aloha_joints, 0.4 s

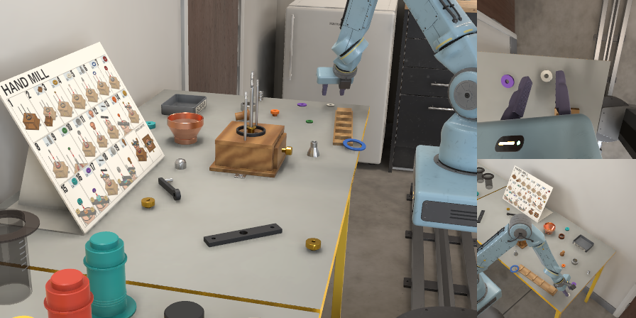R joints 32 37 -14 118 -120 14 -36, 412 -413 808, 15 -57 -81, -96 -26 1, 41. Torso joints 427. Base. Camera 232 1560 1312, 23 -91 -35, -97 -25 2
[0.564, 0.653, -0.249, 2.067, -2.095, 0.238, -0.629, 0.57, 0.427, 0.000, 0.000, 0.000]

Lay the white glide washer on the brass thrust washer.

[0.581, 0.658, -0.232, 2.062, -2.114, 0.252, -0.618, 0.57, 0.427, 0.000, 0.000, 0.000]
